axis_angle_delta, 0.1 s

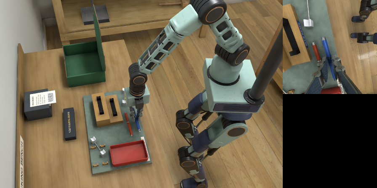R 426 171 55, 1 0 -100, -96 -27 -1, 12. Base. Camera 427 920 1118, -2 -64 -77, -100 -1 3

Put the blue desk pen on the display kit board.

position: 0.0 0.0 -0.3; gripper: 0.8
base: 0.0 0.0 0.0
